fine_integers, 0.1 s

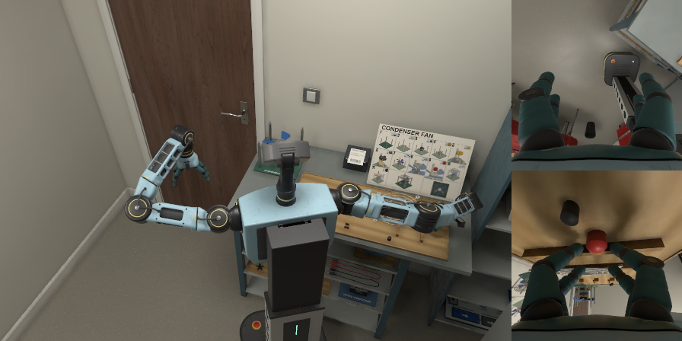R 133 -659 42, 35 46 -82, -79 61 0, 35, tips 19 -26 131, 19 26 131, -19 26 131, -19 -26 131. L 339 321 314, 0 0 -100, 0 -100 0, 112, tips 19 66 131, 19 -66 131, -19 -66 131, -19 66 131. Base. Camera -872 235 1457, 72 -11 -69, -18 -98 -4
13332,-65940,4215,-11319,23072,3604,3539,1876,-2587,13128,1857,2572,13108,-1857,2559,13132,-1857,-2563,13124,33866,32083,31391,-31406,5,18,11170,1857,6607,13106,1857,-6607,13105,-1857,-6608,13105,-1857,6608,13105,0,0,0

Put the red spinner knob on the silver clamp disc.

13372,-65930,3434,-11318,23095,3551,3587,1875,-2564,13135,1857,2602,13115,-1857,2591,13138,-1857,-2596,13130,33849,32095,31389,-31416,3,16,11170,1857,6611,13104,1857,-6607,13105,-1857,-6607,13105,-1857,6614,13101,4,7,1
